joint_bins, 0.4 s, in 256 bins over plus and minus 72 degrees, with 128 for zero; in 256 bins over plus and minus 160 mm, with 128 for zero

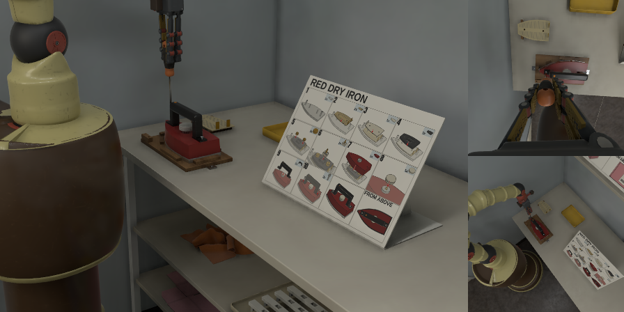R joints -11 -7 30 109 0 48 -166, 465 83 270, 1 0 -100, -5 -100 0, 30. Torso joints 252. Base. Camera -667 -1412 701, 63 68 -37, 74 -68 1

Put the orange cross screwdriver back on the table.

139 124 122 127 130 143 134 42 128 128 128 128
